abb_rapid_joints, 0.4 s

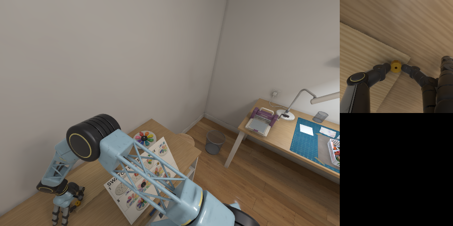R joints -50 61 19 83 -26 39 -73, 421 678 830, 0 1 -100, -88 47 1, 24, tips 0 -25 175, 30 111 168, 0 22 177, -30 112 167. Torso joints 594. Base. Camera 25 188 1757, 77 -15 -63, -19 -98 0
MoveAbsJ [-49.7,61.4,18.9,83.2,-26.0,39.4,-72.6], vmax, fine, tool0;
g_MoveTo 23.6;
Set_thumb [0.0,-25.4,175.2];
Set_index [30.3,111.3,168.0];
Set_middle [0.0,21.5,177.0];
Set_ring [-30.3,112.2,166.9];
Set_torso [594.0];
Set_base [0.0,0.0,0.0];

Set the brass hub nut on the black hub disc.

MoveAbsJ [-47.0,57.6,20.2,85.3,-25.5,41.3,-74.4], vmax, fine, tool0;
g_MoveTo 8.6;
Set_thumb [0.0,-17.4,173.0];
Set_index [30.3,105.5,171.6];
Set_middle [0.0,9.2,172.8];
Set_ring [-30.3,99.4,174.7];
